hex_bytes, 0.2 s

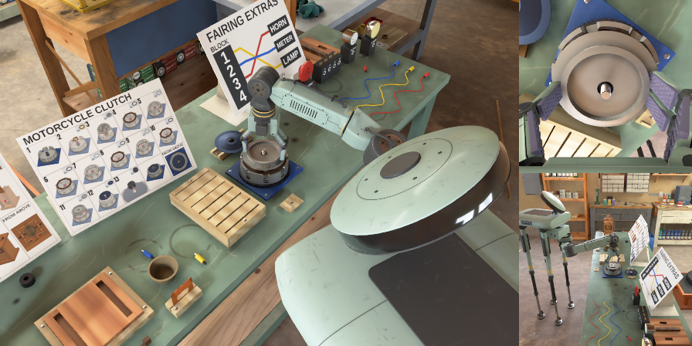R 3 928 991, 0 100 0, 98 0 -20, 102. Base. Camera 1837, -1 72 70, 100 1 0

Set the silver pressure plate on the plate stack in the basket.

80080088E7E48048013A6800800800
